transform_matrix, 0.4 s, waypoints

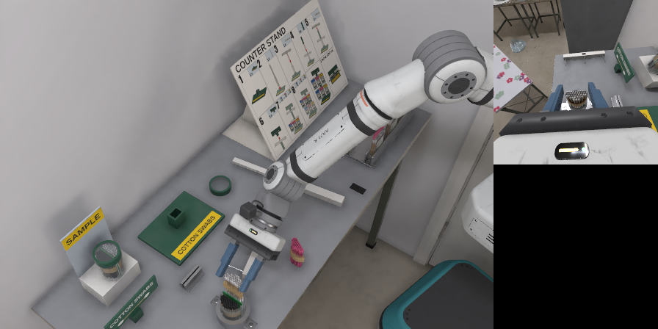R 341 701 896, -22 77 -60, 96 28 0, 48. Camera -90 989 1827, 53 -40 -75, -61 -79 -1
matrix: -0.166 0.961 -0.220 0.341 0.574 0.275 0.771 0.701 0.802 0.002 -0.598 0.896; gripper: 0.048

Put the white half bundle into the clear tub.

matrix: -0.165 0.962 -0.219 0.341 0.575 0.275 0.771 0.701 0.802 0.001 -0.598 0.888; gripper: 0.042
